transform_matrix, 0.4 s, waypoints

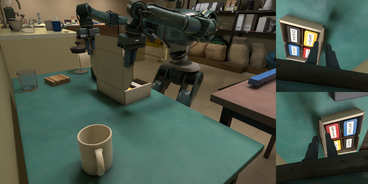R 617 -125 213, 1 21 -98, -100 4 0, 19. L 625 187 213, 0 -20 -98, 100 1 0, 18. Base. Camera 1094 720 397, -64 -65 -40, -72 70 2
right matrix: -0.043 -0.999 0.007 0.617 -0.978 0.044 0.205 -0.125 -0.205 0.002 -0.979 0.213; gripper: 0.019
left matrix: -0.011 1.000 -0.003 0.625 0.979 0.010 -0.205 0.187 -0.205 -0.005 -0.979 0.213; gripper: 0.018
base: 0.000 0.000 0.000

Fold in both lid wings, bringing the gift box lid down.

right matrix: -0.038 -0.999 0.006 0.617 -0.978 0.038 0.205 -0.125 -0.205 0.002 -0.979 0.213; gripper: 0.011
left matrix: -0.016 1.000 0.003 0.625 0.978 0.016 -0.207 0.187 -0.207 0.000 -0.978 0.213; gripper: 0.009
